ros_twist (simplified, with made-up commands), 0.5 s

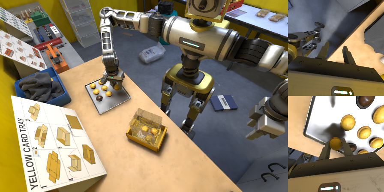R 320 -329 42, 0 0 -100, 41 -91 0, 36. L 287 341 212, 0 0 -100, 99 16 0, 44. Base. Camera 669 180 689, -47 -40 -79, -60 80 -4

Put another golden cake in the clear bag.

right_twist: {linear: {x: 0.011, y: 0.029, z: 0.104}, angular: {x: 0.00, y: 0.00, z: 0.00}}
right_gripper: {position: 0.036}
left_twist: {linear: {x: 0.000, y: 0.000, z: 0.000}, angular: {x: 0.00, y: 0.00, z: 0.00}}
left_gripper: {position: 0.044}
cmd_vel: {linear: {x: 0.000, y: 0.000}, angular: {z: 0.000}}
